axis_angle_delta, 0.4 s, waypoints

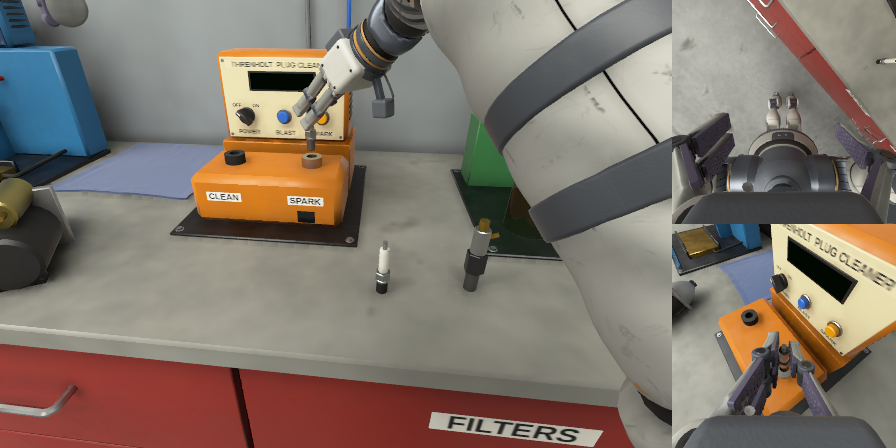R 606 -396 188, 75 14 -64, 18 -98 0, 12. L 281 -5 321, 0 0 -100, 0 -100 0, 120. Camera 108 -56 325, 68 -54 -50, -62 -79 0

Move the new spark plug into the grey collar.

right position: -0.1 -0.1 -0.3; rotation: -0.70 0.57 -0.43 0.1; gripper: 0.1
left position: 0.0 0.0 0.0; rotation: 0.40 -0.91 0.05 0.1
